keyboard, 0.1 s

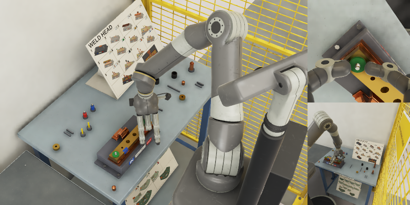R -27 1358 1079, 0 100 0, 17 0 -99, 20, tips 0 -24 158, 30 108 170, 0 19 160, -30 98 175. Camera 1446, 0 75 66, 100 0 0

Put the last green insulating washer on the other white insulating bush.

> thumb 0 -3 0 middle 0 3 0
